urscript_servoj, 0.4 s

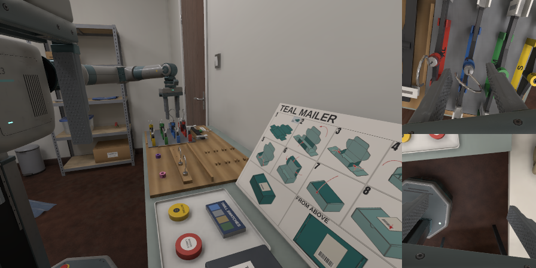R joints -17 128 20 120 122 -72 38, 456 -392 277, 0 0 -100, 0 -100 0, 128. L joints 90 78 -87 107 -89 93 153, 504 520 132, 0 0 -100, -82 -57 0, 56. Torso joints 708. Base. Camera 612 -589 352, 5 96 -29, 100 -6 -3
servoj([-0.2948, 2.2376, 0.3475, 2.1015, 2.1284, -1.2497, 0.6557]) # right
rq_move(0) # right
servoj([1.5671, 1.3665, -1.5142, 1.8672, -1.5583, 1.6161, 2.6737]) # left
rq_move(144) # left
set_torso([0.708])
set_base([0.000, 0.000, 0.0000])

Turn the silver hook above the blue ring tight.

servoj([1.5652, 1.3639, -1.5130, 1.8650, -1.5577, 1.6169, 2.7029]) # left
rq_move(224) # left
set_base([0.000, 0.000, -0.0003])
